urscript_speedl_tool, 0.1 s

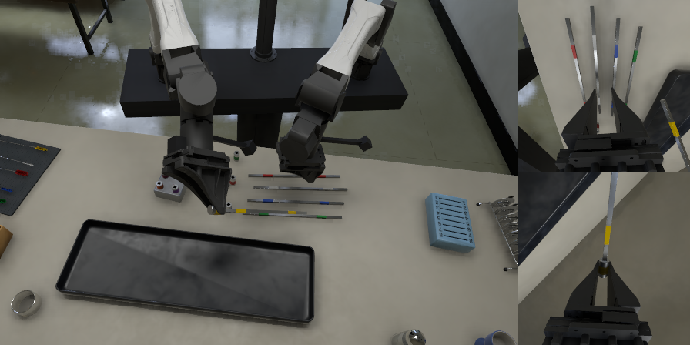R -35 525 285, 7 39 -92, 64 -72 -26, 15. L 173 664 459, -8 99 -7, 9 -6 -99, 25. Camera 747, 6 82 57, 100 -7 0

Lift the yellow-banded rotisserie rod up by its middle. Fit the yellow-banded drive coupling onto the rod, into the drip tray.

speedl(in_tool([-0.117, -0.170, 0.155, 0.76, 0.17, 0.54]), a=5) # right
rq_move(238) # right
speedl(in_tool([-0.021, -0.032, 0.076, 0.16, 0.26, 0.20]), a=5) # left
rq_move(170) # left
